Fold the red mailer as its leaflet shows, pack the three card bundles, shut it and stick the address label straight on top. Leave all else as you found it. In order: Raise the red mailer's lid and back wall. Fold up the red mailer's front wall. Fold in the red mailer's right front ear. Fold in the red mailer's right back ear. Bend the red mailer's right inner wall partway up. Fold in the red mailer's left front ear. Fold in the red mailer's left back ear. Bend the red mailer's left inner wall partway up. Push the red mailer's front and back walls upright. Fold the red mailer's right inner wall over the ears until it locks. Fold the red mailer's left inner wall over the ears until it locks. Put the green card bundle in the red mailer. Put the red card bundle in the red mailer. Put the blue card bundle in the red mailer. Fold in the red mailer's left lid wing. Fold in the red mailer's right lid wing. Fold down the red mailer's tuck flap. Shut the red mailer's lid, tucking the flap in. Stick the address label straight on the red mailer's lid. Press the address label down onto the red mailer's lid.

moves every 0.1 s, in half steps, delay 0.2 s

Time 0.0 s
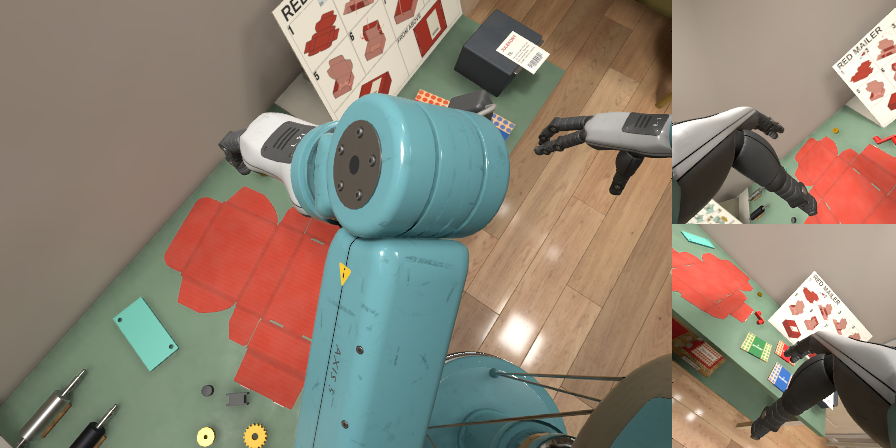C571 R591645320500600500419500558096t515488623i521606624m504606625e681613293 L493598291500600500581500442096t515512623i521394624m504394625e507584212

hold
B502495505
B507483518
B513469534
B518459545
B519456548
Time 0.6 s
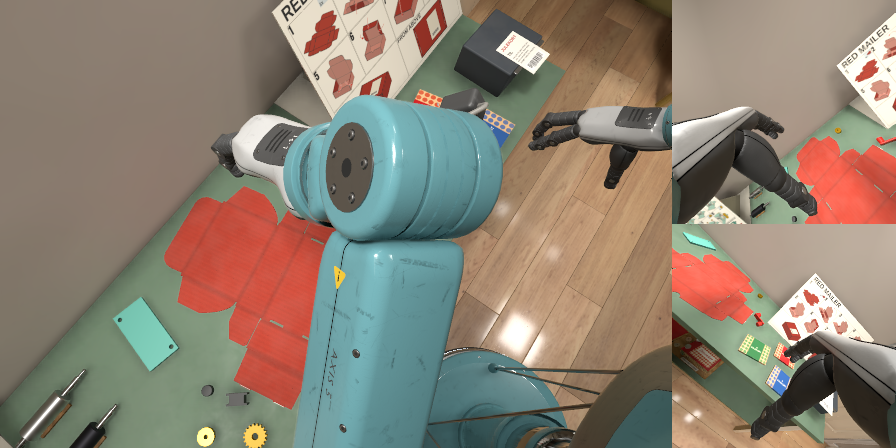C571 R588645323500600500417500555096t515488623i521606624m504606625e680613298 L491598291500600500583500445096t515512623i521394624m504394625e508584213

B518460544
B513470533
B506485517
hold
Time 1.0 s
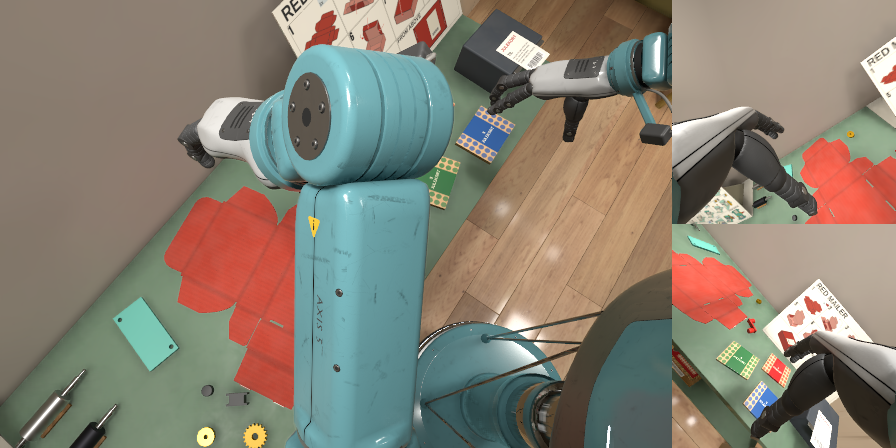C571 R577645339500600500410500544096t515488623i521606624m504606625e670613327 L485598295500600500590500456096t515512623i521394624m504394625e511584219

hold
hold
hold
hold
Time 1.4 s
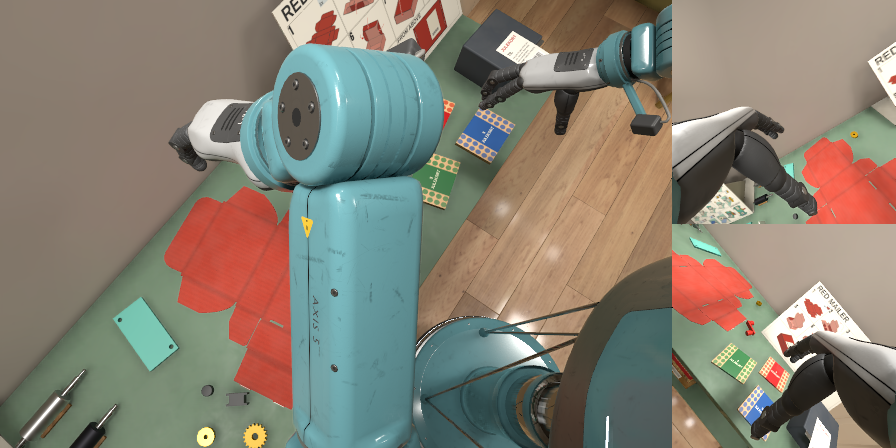C571 R574645341500600500409500542096t515488623i521606624m504606625e667613333 L483598294500600500591500458096t515512623i521394624m504394625e512584220

hold
hold
hold
hold
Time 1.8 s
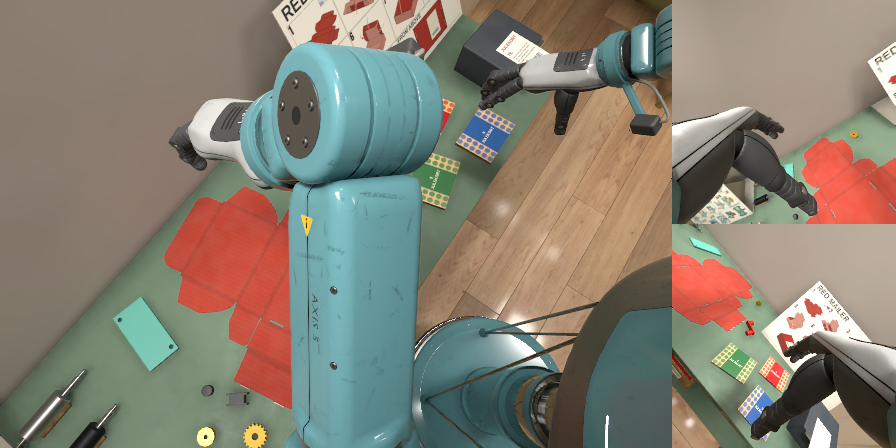C571 R574645342500600500409500542096t515488623i521606624m504606625e667613333 L483598295500600500591500458096t515512623i521394624m504394625e511584220

R483506493493502502500 L496494501499514508500e488488486
R466512481484504505500 L489488501496528520500
R439516466475504507500 L484488497492548531500e476490463
R416518453466504508500 L487492496487564540500
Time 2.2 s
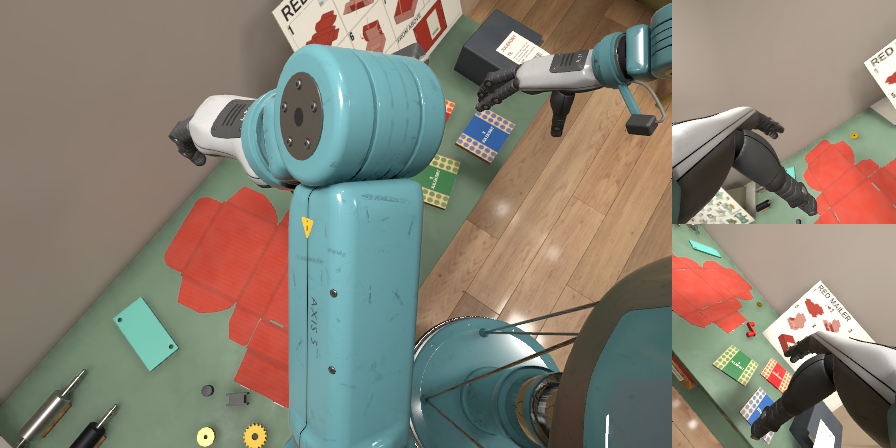C571 R571646341499600496409501542096t515488623i521606624m504606625e666614333 L482597295496600499588504452096t515512623i521394624m504394625e511583219

R398514438462500507500 L492500487482576545500
R389506427461498504500 L499514477476582543500
R384496421465496504500e373552485 L508532463473582538500
R387488418470492501500e367542477 L517546453475580534500
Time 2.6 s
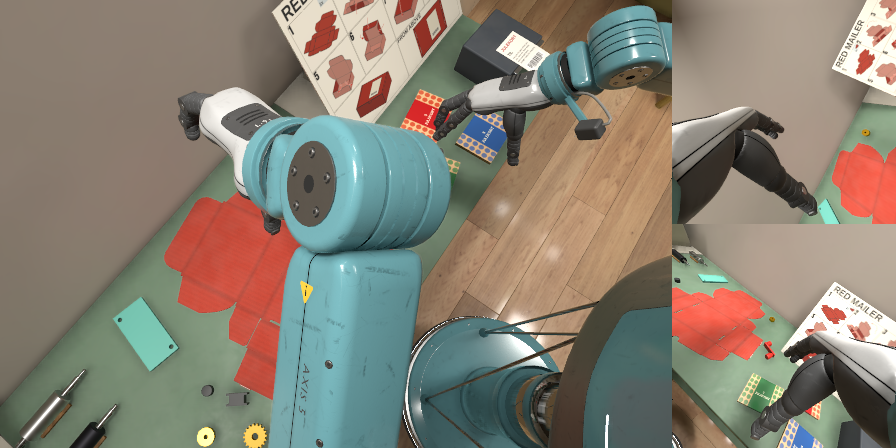C571 R553649329494596472410507543096t515488623i521606624m504606625e650622336 L479596293466594498552517416096t515512623i521394624m504394625e505583208

R394482418476490497500 L526556439476576528500
R401476422483490493500 L533562429479570521500
R409472429492490491500 L538562426486562512500
R417470438499492489500 L541554429490552505500
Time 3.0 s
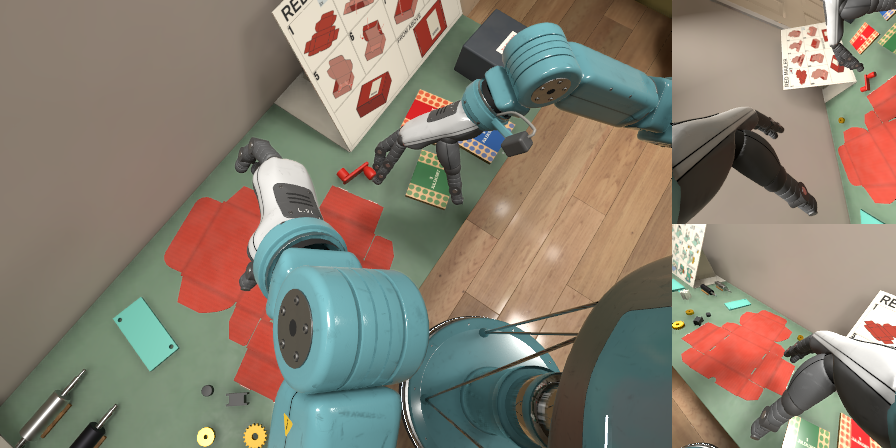C571 R530646311499588453408517535096t515488623i521606624m504606625e622631332 L482606283445583508494506400096t515512623i521394624m504394625e502587190

R425470451506494487500 L535540444494536500500
R431468468512498487500 L525526462498524499500
R435466488520504490500 L512514481
R439462506524508489500
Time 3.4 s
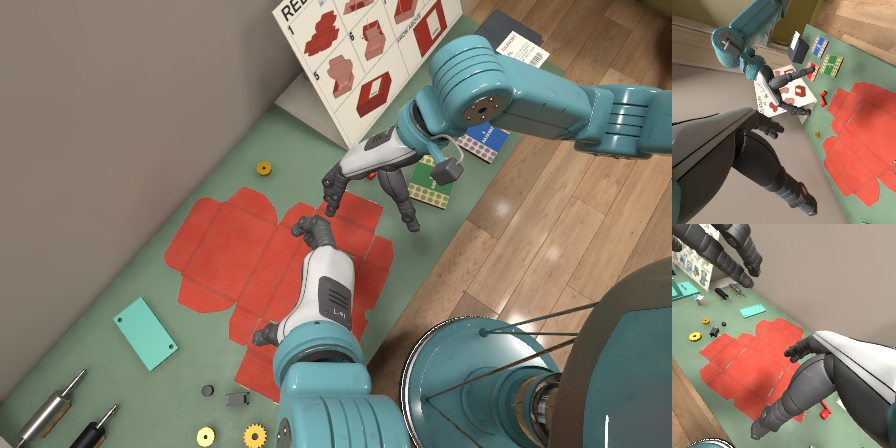C571 R513640299510588454408526530096t515488623i521606624m504606625e596627327 L490615270446582522461499408096t515512623i521394624m504394625e503591170

R442456530530514491500 L500500500499500497500
R443448549535520494500e435426513 L500500500
R448440565536526499500e447422521
R456434574535528503500
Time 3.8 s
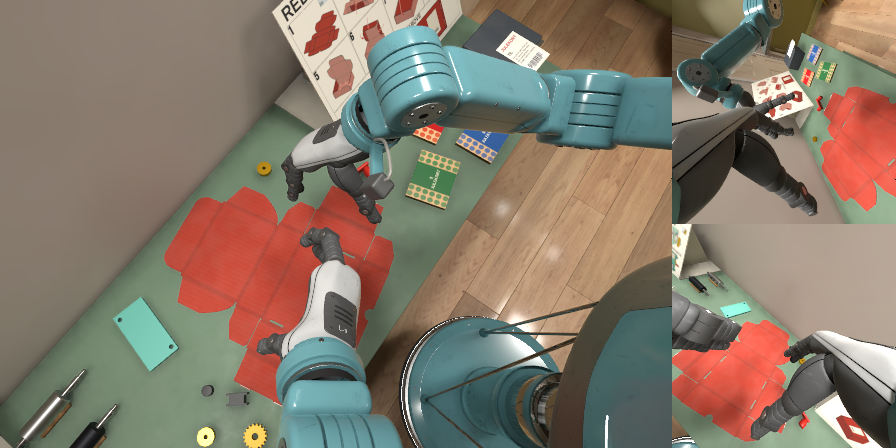C571 R500632303514595471413526542096t515488623i521606624m504606625e578616325 L491617268448582523458499409096t515512623i521394624m504394625e504592167

R467442563528522505500
R479456546519516506500
R490476524510510503500
R497492510
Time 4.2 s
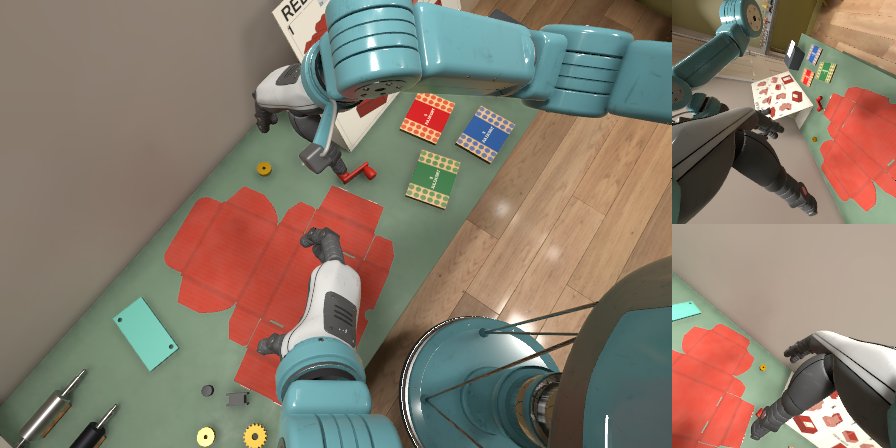C571 R491619317509599491422513561096t515488623i521606624m504606625e568602328 L491617268448582523458499409096t515512623i521394624m504394625e504592167

hold
hold
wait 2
R500504500 L500504500e501510503
R500512500e499518496 L500512500e501522503
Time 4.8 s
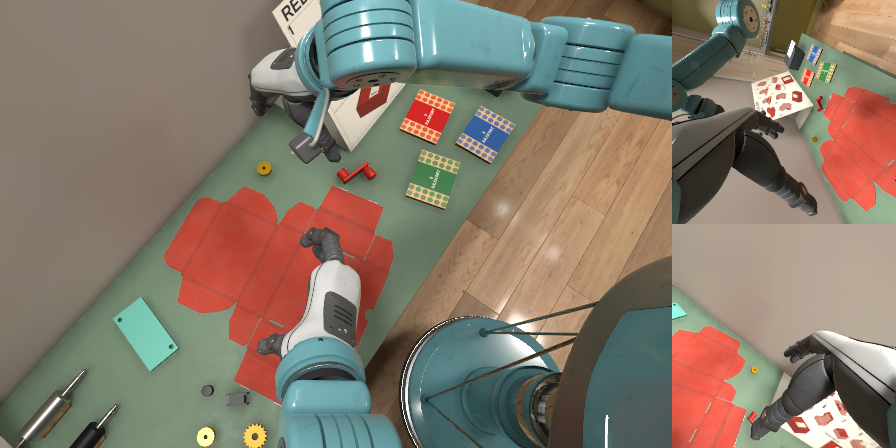C571 R490617319508599493424511564096t515488623i521606624m504606625e567599328 L491617268448582523458499409096t515512623i521394624m504394625e504592167

R500524500e496536492 L500524500e501534504
R498536499e494550492 L499536502e497546503
R498548499e494558494 L499548502e497554503
R498556499e496564492 L498554499e497558501
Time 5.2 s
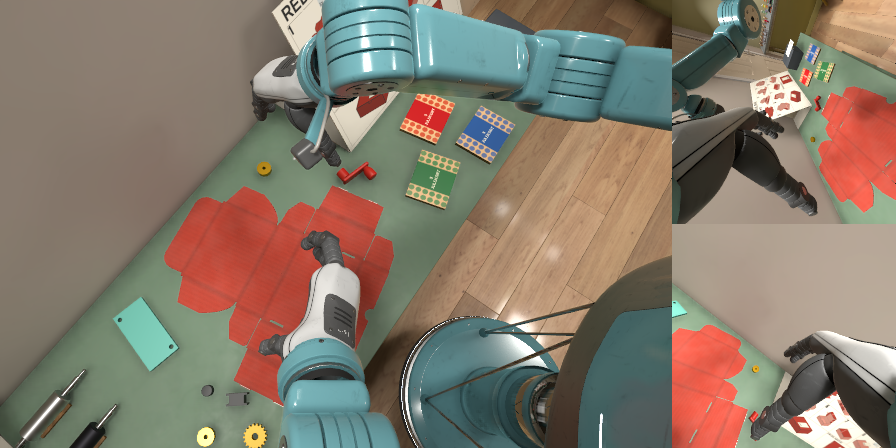C571 R491621319508599493424511564096t515488623i521606624m504606625e567603327 L491620268448582523458499409096t515512623i521394624m504394625e504596167

R500554500e495562494 L498552499e497556501
R500546500e495556496 L500546500e495552503
R499542502e492552498 L500542500e494548505
R499542502e492552498 L500542500e493548502
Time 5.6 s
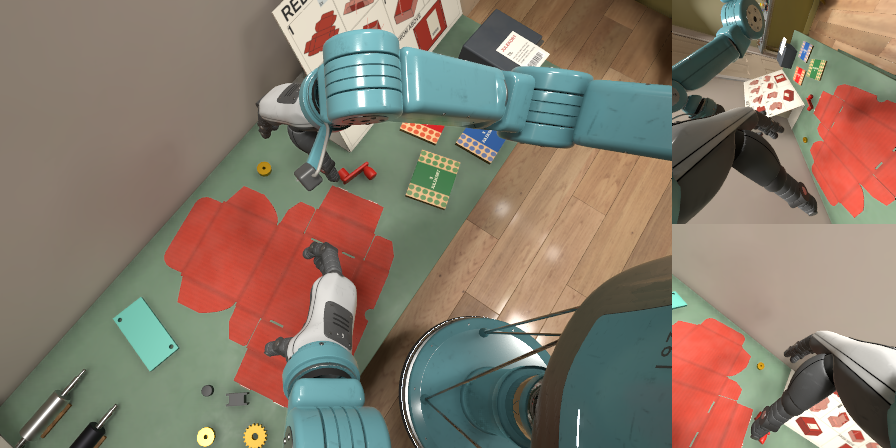C571 R490632319508599493424511564096t515488623i521606624m504606625e566616326 L491632268448582523458499409096t515512623i521394624m504394625e503608168

R500544500e492554498 L500544500e493550502
R501544498e492554498 L500544500e492550504
R500540500e492550499 L500540500e491548503
R500538500e490550499 L500540500e491546503
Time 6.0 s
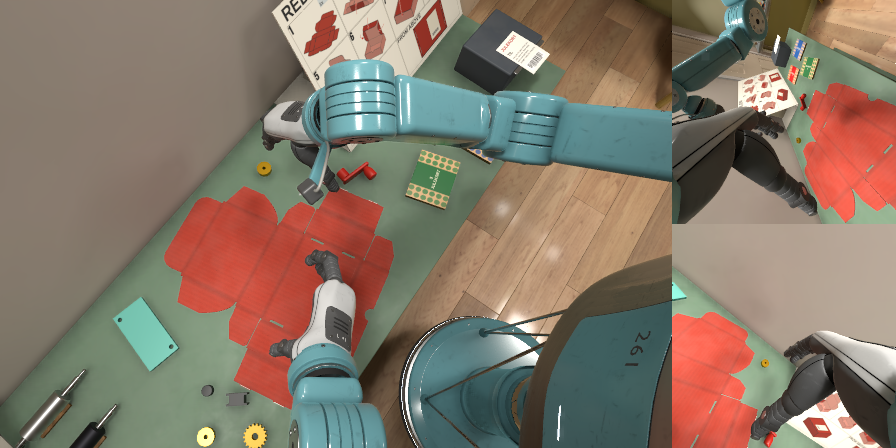C571 R490642319508599493424511564096t515488623i521606624m504606625e565628325 L491641268448582523458499409096t515512623i521394624m504394625e502619168

R500542500e490552497 L500542500e491548503
R500542500e490554497 L500540500e491548503
R500542500e490554497 L500542500e491550503
R500540500e489552501 L500542500e490550505
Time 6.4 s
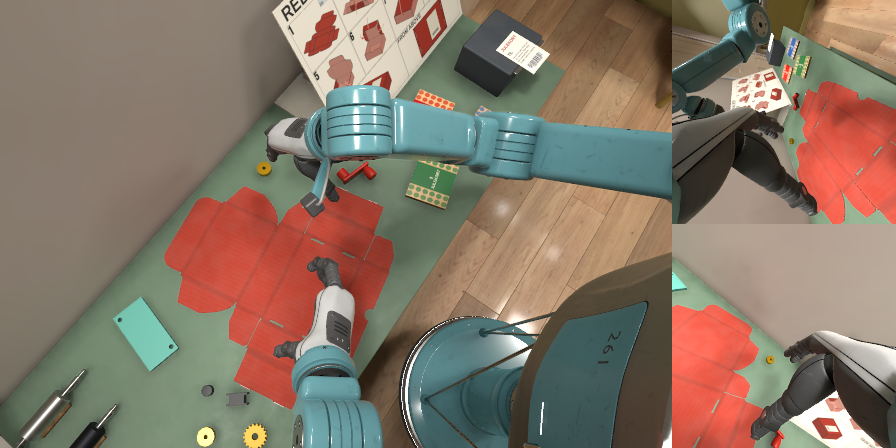C571 R490651319508599493424511564096t515488623i521606624m504606625e563639325 L491650268448582523458499409096t515512623i521394624m504394625e500629169

R500540500e492546512 L500542500e490552505
R500534500e491532529 L500534500e487548507
R502524501e492522533 L502524501e487540507
R502512501e495510523 Le492524506
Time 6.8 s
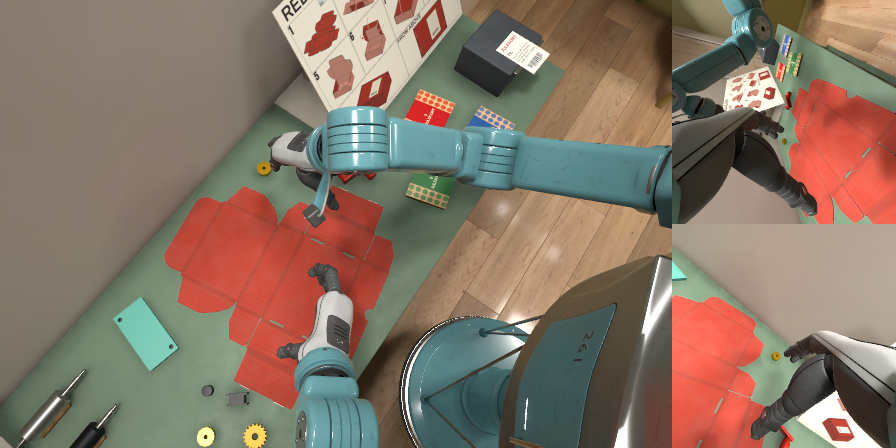C571 R490659319508599493424511564096t515488623i521606624m504606625e561650326 L491659268448582523458499409096t515512623i521394624m504394625e498640169

R501502498e499500510
R501498498
hold
hold
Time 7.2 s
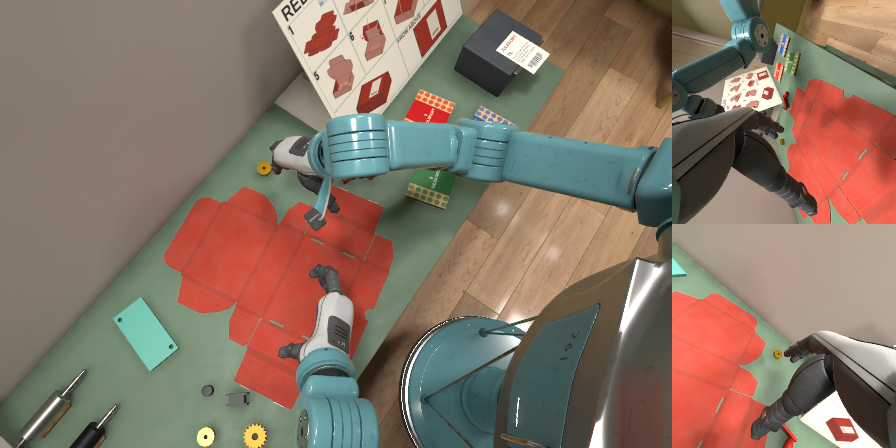C571 R490661319508599493424510564096t515488623i521606624m504606625e560653331 L491660268448582523458499409096t515512623i521394624m504394625e496645171

hold
R500502500 L501502498m500501500
Li498500500m500515500
Li496500500m500547485
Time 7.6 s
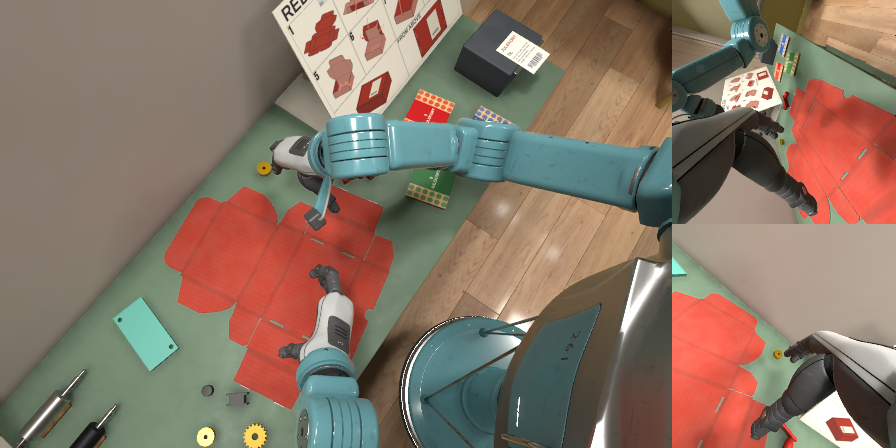C571 R490661319508599493424511564096t515488623i521606624m504606625e560653331 L491661268448582523458499409096t515512623i521394624m504394625e496645170

Li495500500m501556465
Li496500500m502544453
Lm502519463
hold
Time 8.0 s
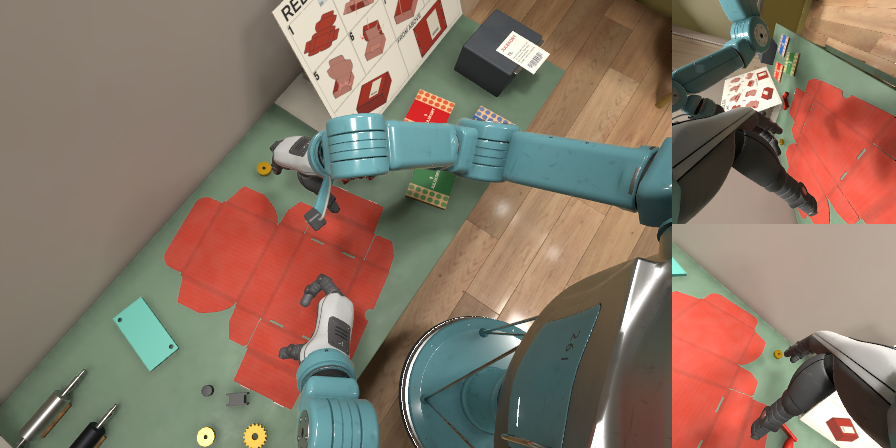C571 R490661319508599493424511564096t515488623i521606624m504606625e560653331 L491661268448582523458499409077t515512623i517395624m505446603e496645170

hold
Lm500501498
Rm500499500
Ri498500500m500485500 Lm500500499
Ri496500500m500453485
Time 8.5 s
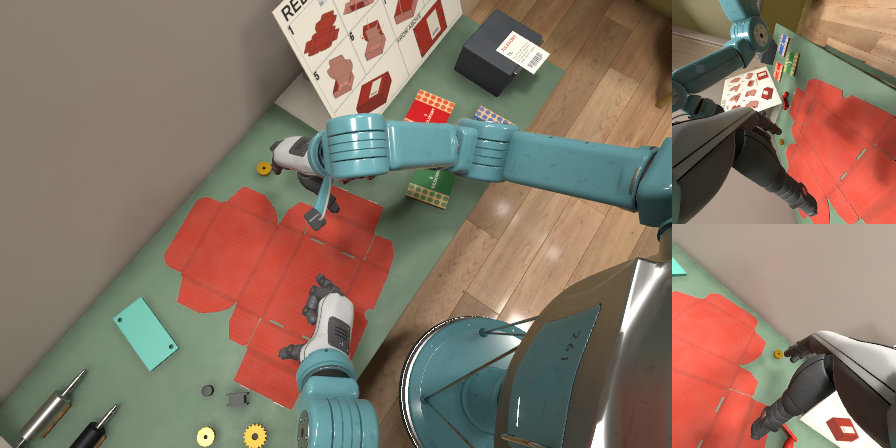C571 R490661319508599493424511564096t515488623i521606624m504606625e560653331 L491661268448582523458499409072t515512623i516395624m506456575e496645170

Ri495500500m501444465
Rm502456453
Ri498500500m502481463
hold
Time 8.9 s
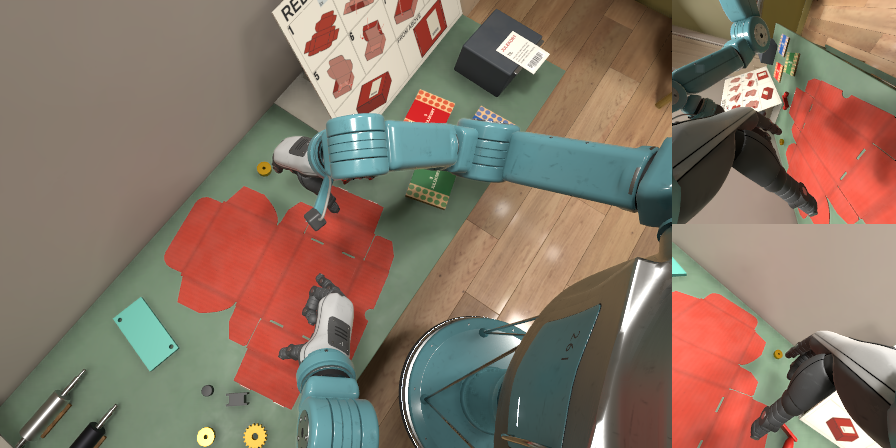C571 R490661319508599493424511564077t515488623i517605624m505554603e560653331 L491661268448582523458499409072t515512623i516395624m506456574e496645170

hold
Rm500499498
R491508503t500505501i499494501 L504512501
R472520508t500511501i499489501e497488510 L510530503
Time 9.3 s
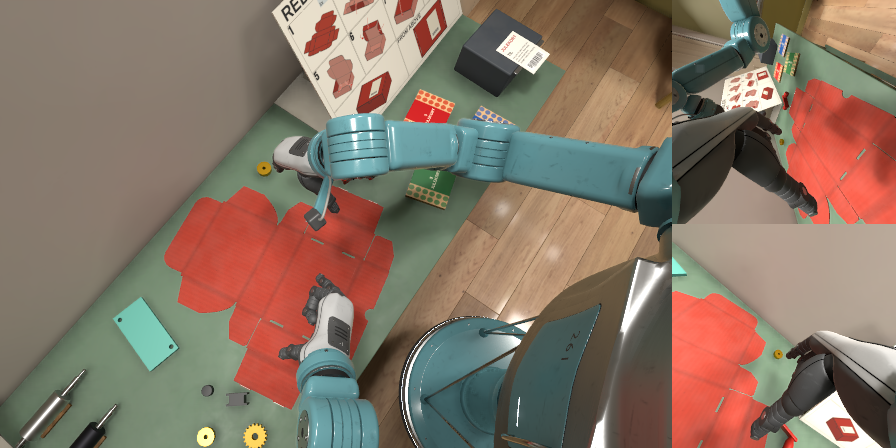C571 R490661319508599493424511564072t515488623i516605624m506544575e560653331 L491661268448582523458499409072t515512623i516395624m506456574e496645170

R445536514t500512501i500489501e491472516 L517556507
R417552522t500511499i500488495e480460510 L522578509
R402564526t500510494i500487488e468456490 L523580507
R397566526t500512487i501486483e458460466 L517564505
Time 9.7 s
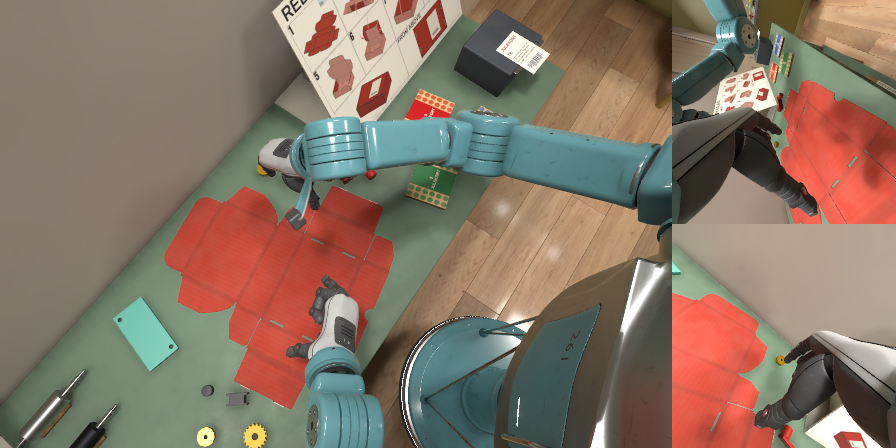C571 R482667321509599493424511564055t515499624i515594625m506543575e559650332 L494669269448582523458499409072t515512623i516395624m506456574e498649170

R411556522t500512484i500494490 L511540504
R434542517501498504500t500505491i501497493 L506518502499502502500
R459526510t500502496i500501500
Rt499504500i500496499m500500499 L500500500500500500500
